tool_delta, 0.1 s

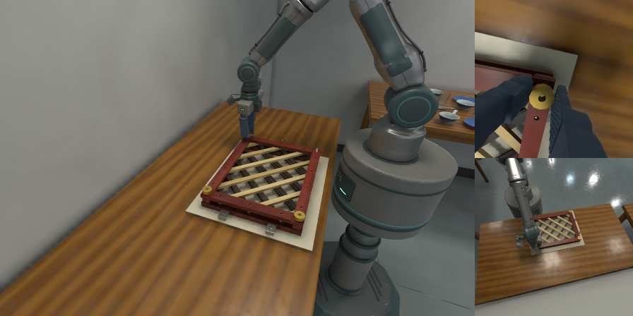R 56 494 930, 4 100 9, 42 -10 90, 27. Base. Camera 576, 1 56 83, 100 -2 0

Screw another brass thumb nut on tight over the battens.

R500500502500500500490 B500500500
